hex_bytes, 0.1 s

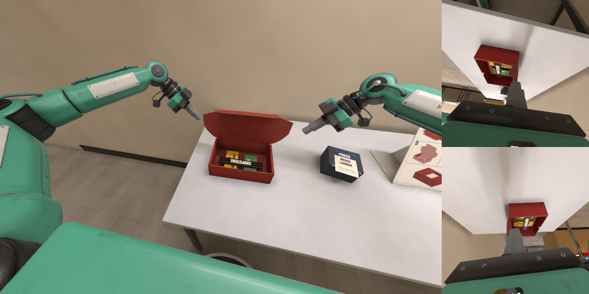R 321 353 429, -62 78 8, -4 7 -100, 0. L -97 353 520, 63 77 -12, 18 0 98, 0. Base. Camera 541, 0 72 70, 100 0 0

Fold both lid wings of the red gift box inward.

7C17A582E8137F0873FF8800800800800800800FF8800800800
